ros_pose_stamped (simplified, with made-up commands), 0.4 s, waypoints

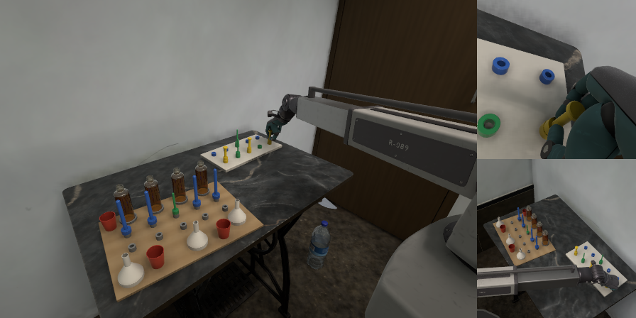R 871 -114 35, -4 15 -99, 98 -19 -6, 0, tips 18 38 102, 19 58 102, 7 33 70, -8 29 65, -17 31 57. Base. Camera 14 493 499, 78 -40 -48, -45 -89 1
pose: {position: {x: 0.8707, y: -0.1139, z: 0.0345}, orientation: {x: -0.771, y: -0.633, z: -0.032, w: 0.068}}
gripper: {position: 0.0000}
thumb: {thumb_x: 0.0178, thumb_y: 0.0376, thumb_z: 0.1022}
index: {index_x: 0.0192, index_y: 0.0578, index_z: 0.1020}
middle: {middle_x: 0.0069, middle_y: 0.0328, middle_z: 0.0701}
ring: {ring_x: -0.0077, ring_y: 0.0285, ring_z: 0.0647}
little: {little_x: -0.0170, little_y: 0.0312, little_z: 0.0566}
base: {forward: 0.0000, left: 0.0000, turn_left: 0.000}

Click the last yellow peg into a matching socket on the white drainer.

pose: {position: {x: 0.8705, y: -0.1145, z: 0.0387}, orientation: {x: -0.771, y: -0.632, z: -0.031, w: 0.068}}
thumb: {thumb_x: 0.0177, thumb_y: 0.0333, thumb_z: 0.1033}
index: {index_x: 0.0183, index_y: 0.0618, index_z: 0.1036}
middle: {middle_x: 0.0069, middle_y: 0.0329, middle_z: 0.0700}
ring: {ring_x: -0.0077, ring_y: 0.0286, ring_z: 0.0643}
little: {little_x: -0.0161, little_y: 0.0313, little_z: 0.0573}
base: {forward: 0.0007, left: 0.0000, turn_left: 0.000}
